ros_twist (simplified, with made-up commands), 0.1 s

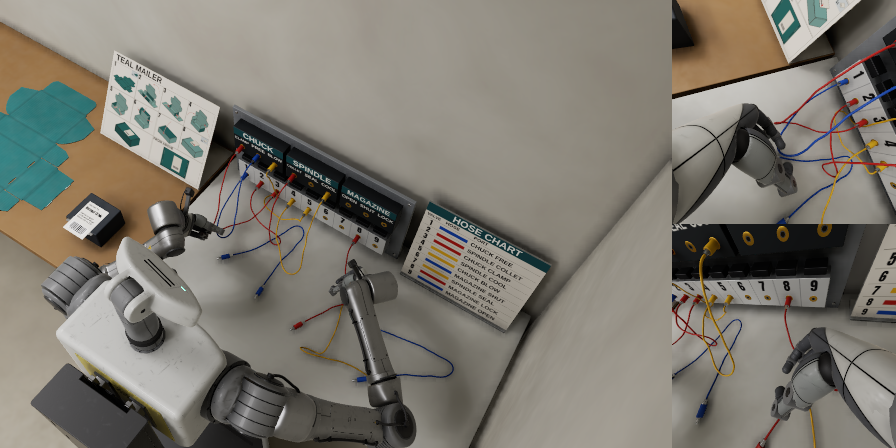R 567 -149 99, -37 61 -70, 89 1 -46, 12, tips 16 31 122, 18 71 124, 7 47 80, -11 43 71. L 514 219 130, 47 -69 -55, -18 -69 70, 12, tips 16 -31 122, 18 -71 123, 7 -47 80, -11 -44 71. Base. Camera -201 -482 1715, 49 23 -84, 53 -84 8

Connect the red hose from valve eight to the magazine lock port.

right_twist: {linear: {x: -0.054, y: 0.016, z: -0.010}, angular: {x: 0.08, y: -0.37, z: 0.98}}
right_gripper: {position: 0.012}
right_thumb: {thumb_x: 0.000, thumb_y: 0.000, thumb_z: 0.000}
right_index: {index_x: 0.000, index_y: 0.000, index_z: 0.000}
right_middle: {middle_x: 0.000, middle_y: 0.000, middle_z: 0.000}
right_ring: {ring_x: 0.000, ring_y: 0.000, ring_z: 0.000}
left_twist: {linear: {x: 0.000, y: 0.000, z: 0.000}, angular: {x: 0.00, y: 0.00, z: 0.00}}
left_gripper: {position: 0.012}
left_thumb: {thumb_x: 0.000, thumb_y: 0.000, thumb_z: 0.000}
left_index: {index_x: 0.000, index_y: 0.000, index_z: 0.000}
left_middle: {middle_x: 0.000, middle_y: 0.000, middle_z: 0.000}
left_ring: {ring_x: 0.000, ring_y: 0.000, ring_z: 0.000}
cmd_vel: {linear: {x: 0.000, y: 0.000}, angular: {z: 0.00}}
